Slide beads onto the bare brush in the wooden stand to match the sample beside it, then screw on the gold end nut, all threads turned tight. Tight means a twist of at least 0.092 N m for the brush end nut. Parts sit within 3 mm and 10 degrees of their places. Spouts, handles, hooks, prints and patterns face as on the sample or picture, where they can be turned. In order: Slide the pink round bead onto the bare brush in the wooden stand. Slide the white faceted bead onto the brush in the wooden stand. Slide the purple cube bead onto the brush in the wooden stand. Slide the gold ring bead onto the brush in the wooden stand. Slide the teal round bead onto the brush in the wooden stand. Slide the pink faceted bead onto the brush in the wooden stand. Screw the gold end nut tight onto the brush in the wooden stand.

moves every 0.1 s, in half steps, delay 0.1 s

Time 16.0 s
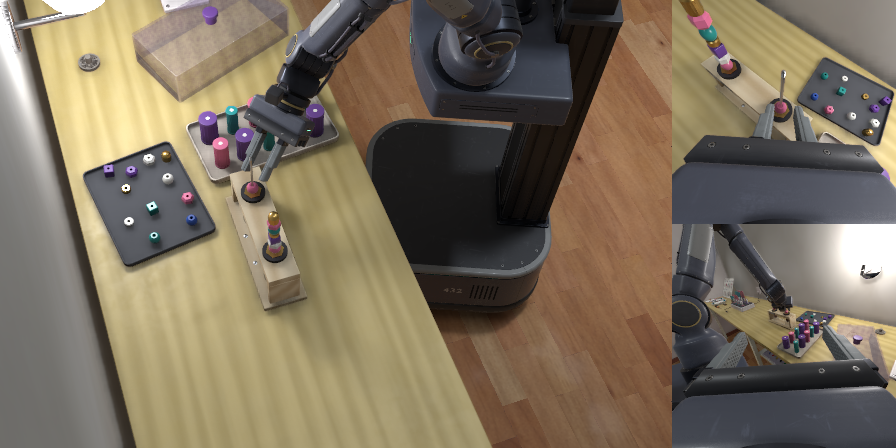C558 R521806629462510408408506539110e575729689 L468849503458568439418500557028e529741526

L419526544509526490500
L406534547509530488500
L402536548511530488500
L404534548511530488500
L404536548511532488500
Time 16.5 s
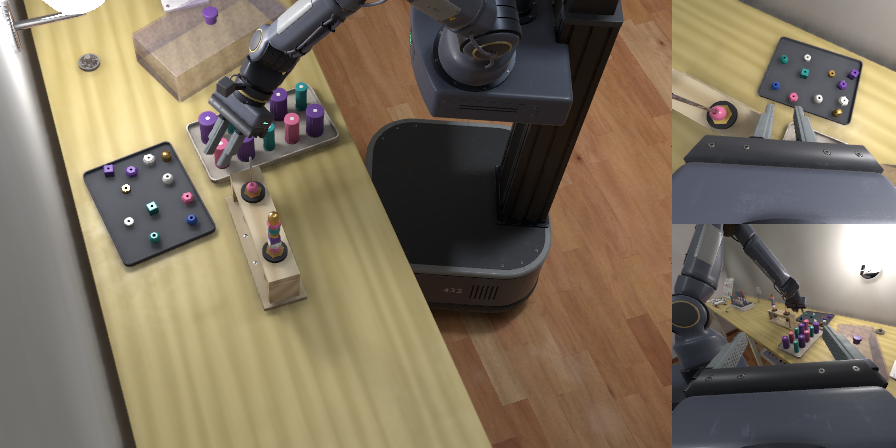C558 R521806629461510408408506539110e575729689 L447856515453576455433503574028e519748528

L406534547511532488500
L413532543509528488500
L423528539509526490500
L443522529508520494500
L462514520505514495500
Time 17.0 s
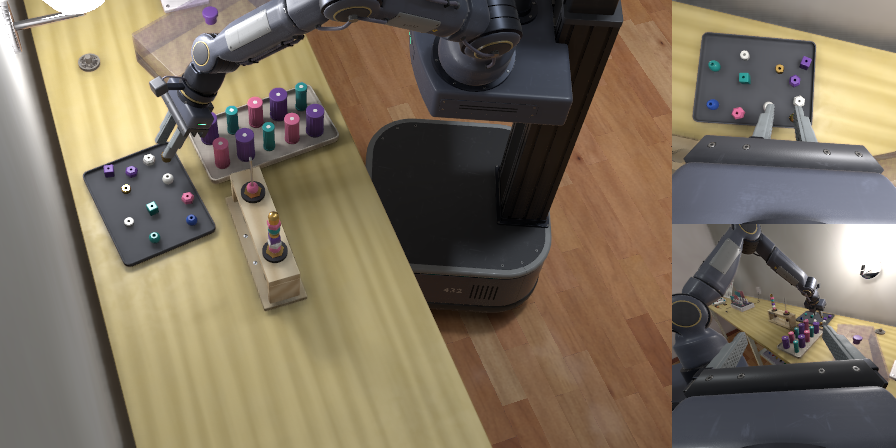C558 R521806629461510408408506539110e575729689 L423865527453585476456501590028e506762527

L481506512502508499500
L493502504
hold
hold
hold
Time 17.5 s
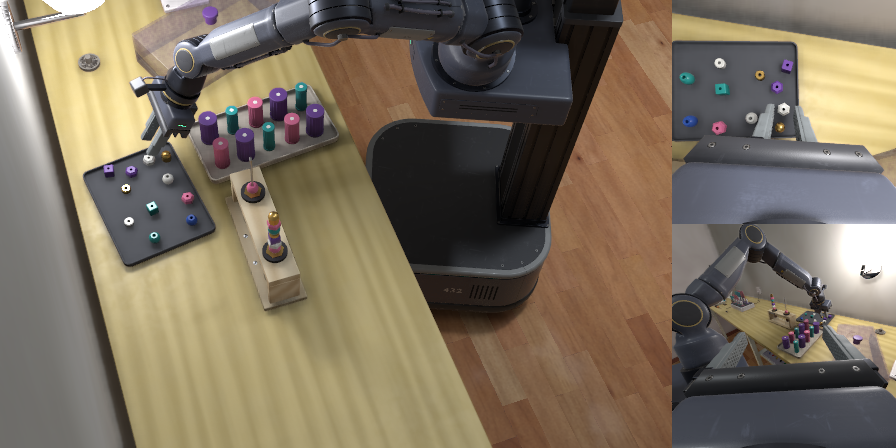C558 R521806629462510408408506539110e575729689 L417868530454586481462500592028e504768525

L498508500
L492522498
L488536497
L488542497500502500500
L492536498
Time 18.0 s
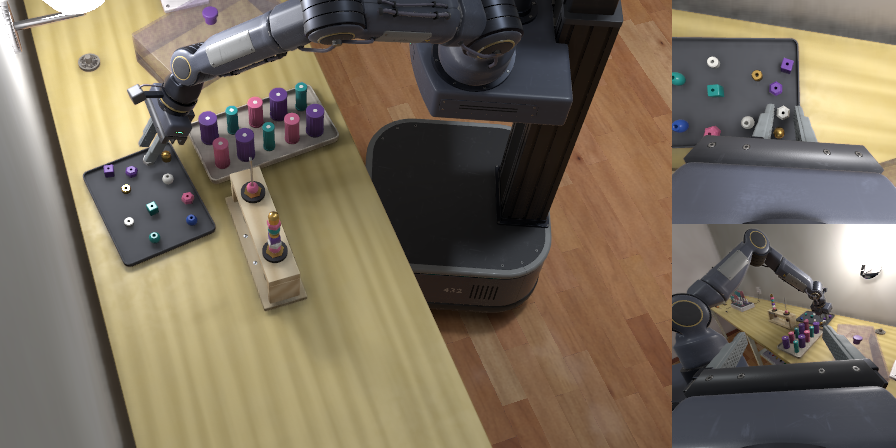C558 R521806629462510408408506539110e575729689 L415873529454587481462500592028e501772525

L496524499500500500500
L498510500
hold
hold
L502498500500500500489
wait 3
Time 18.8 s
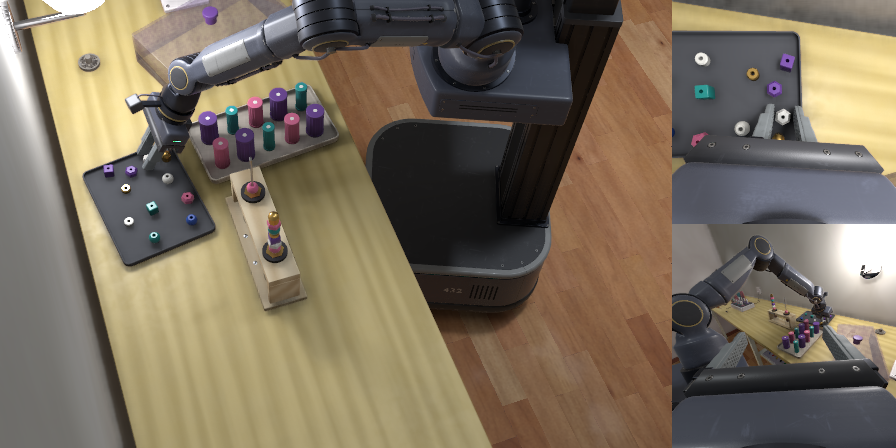C558 R521806629462510408408506539110e575729689 L414878529454587481462500593028e499776526

hold
hold
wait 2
L504486501
L508474500
L520454495500498500500
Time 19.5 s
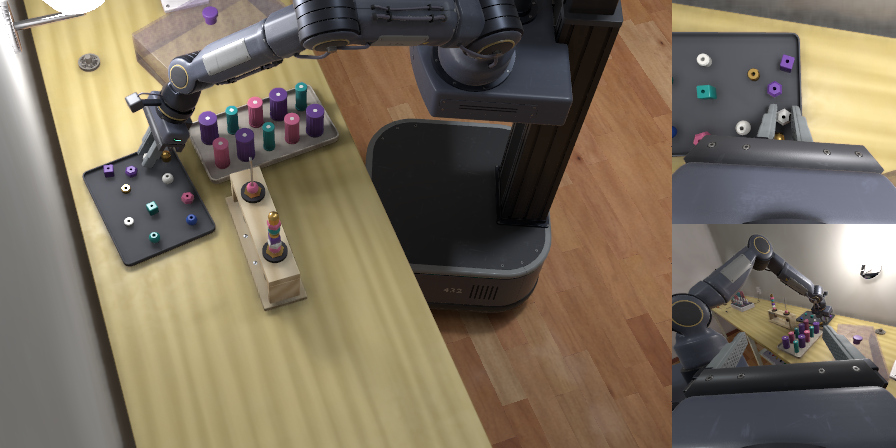C558 R521806629462510408408506539110e575729689 L414876529454587481462500593020e499776526

L534440486500494500500
L550434471500488500500
L562438456500482500500
L567438446500480500500
L569440447500480498500
